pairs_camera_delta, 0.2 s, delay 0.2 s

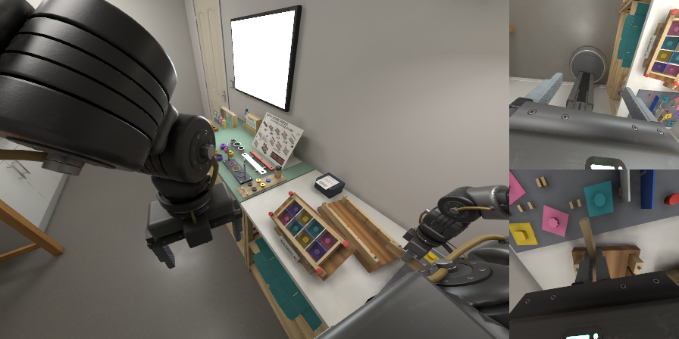R 557 319 621, 0 80 60, -86 31 -41, 8. L -90 140 312, 0 80 60, 91 -24 32, 110. Base. Camera 1584, 0 -80 -60

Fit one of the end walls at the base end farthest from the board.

R: position x=-55 y=-59 z=+58 rotation rx=+0.1 ry=+4.7 rz=+3.7 grip=-7 | L: position x=+0 y=+0 z=+0 | base forward=+0 left=+0 turn_left=+0.0
